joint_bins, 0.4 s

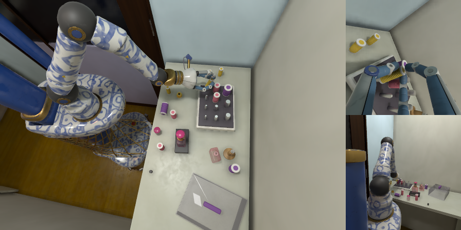R joints -17 36 -8 121 -1 -45 65, 672 109 143, 91 16 -37, 33 -82 47, 18, tips 0 -19 146, 11 6 144, -17 9 147. Torso joints 525. Base. Camera 578 -327 831, -11 35 -93, 99 3 -10

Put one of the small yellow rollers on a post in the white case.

128 127 129 134 128 128 128 5 128 128 128 128 128 128 128 128 128 128 128 128 128
